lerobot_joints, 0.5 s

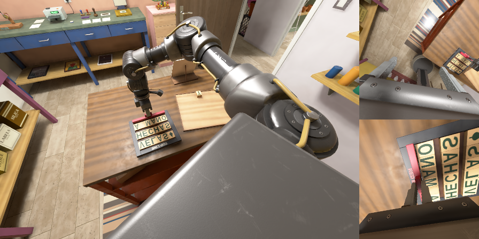R joints 94 27 -114 86 -68 6 80, 557 -245 935, 0 0 -100, -94 35 0, 11. L joints 138 6 -144 62 -78 62 129, 583 237 1314, 1 0 -100, 0 -100 0, 110. Torso joints 798. Base. Head -43 53. Camera 88 -51 1489, 45 -41 -79, -68 -73 -1
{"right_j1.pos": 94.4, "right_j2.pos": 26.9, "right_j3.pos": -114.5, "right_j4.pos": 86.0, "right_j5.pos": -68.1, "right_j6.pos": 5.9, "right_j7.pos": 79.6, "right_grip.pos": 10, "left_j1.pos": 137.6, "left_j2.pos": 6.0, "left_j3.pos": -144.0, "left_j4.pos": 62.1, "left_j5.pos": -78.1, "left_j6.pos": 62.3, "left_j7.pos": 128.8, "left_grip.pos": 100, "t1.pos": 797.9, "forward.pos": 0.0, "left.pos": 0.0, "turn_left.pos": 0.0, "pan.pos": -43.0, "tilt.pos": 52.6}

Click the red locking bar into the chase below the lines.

{"right_j1.pos": 92.9, "right_j2.pos": 28.6, "right_j3.pos": -114.8, "right_j4.pos": 87.3, "right_j5.pos": -64.5, "right_j6.pos": 4.5, "right_j7.pos": 79.2, "right_grip.pos": 0, "left_j1.pos": 137.4, "left_j2.pos": 6.3, "left_j3.pos": -143.5, "left_j4.pos": 62.4, "left_j5.pos": -78.1, "left_j6.pos": 61.8, "left_j7.pos": 129.2, "left_grip.pos": 100, "t1.pos": 799.8, "forward.pos": 0.0, "left.pos": -0.3, "turn_left.pos": 0.0, "pan.pos": -43.0, "tilt.pos": 52.6}
